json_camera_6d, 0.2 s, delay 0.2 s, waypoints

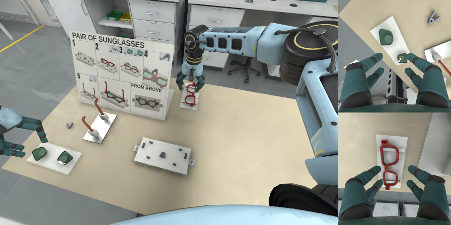R 93 -121 662, 0 58 81, -99 -13 9, 55, tips 19 -36 131, 19 35 131, -19 35 131, -19 -35 131. L -439 98 460, 18 71 68, 71 -57 41, 48, tips 19 32 131, 19 -32 131, -19 -32 131, -19 32 131. Base. Camera 534, 0 -58 -81
{"right": {"position": [0.093, -0.121, 0.662], "rotation": [-0.156, 0.805, -0.573, -0.988, -0.127, 0.090], "gripper": 0.055, "thumb": [0.019, -0.036, 0.131], "index": [0.019, 0.035, 0.131], "middle": [-0.019, 0.035, 0.131], "ring": [-0.019, -0.035, 0.131]}, "left": {"position": [-0.439, 0.098, 0.460], "rotation": [-0.685, -0.404, 0.606, 0.706, -0.574, 0.415], "gripper": 0.048, "thumb": [0.019, 0.032, 0.131], "index": [0.019, -0.032, 0.131], "middle": [-0.019, -0.032, 0.131], "ring": [-0.019, 0.032, 0.131]}, "base": [0.000, 0.000, 0.000]}

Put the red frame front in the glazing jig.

{"right": {"position": [0.107, -0.104, 0.683], "rotation": [-0.154, 0.805, -0.573, -0.988, -0.125, 0.090], "gripper": 0.055, "thumb": [0.019, -0.036, 0.131], "index": [0.019, 0.036, 0.131], "middle": [-0.019, 0.036, 0.131], "ring": [-0.019, -0.036, 0.131]}, "left": {"position": [-0.439, 0.098, 0.460], "rotation": [-0.685, -0.404, 0.606, 0.706, -0.574, 0.415], "gripper": 0.047, "thumb": [0.019, 0.032, 0.131], "index": [0.019, -0.032, 0.131], "middle": [-0.019, -0.032, 0.131], "ring": [-0.019, 0.032, 0.130]}, "base": [0.000, -0.001, 0.000]}
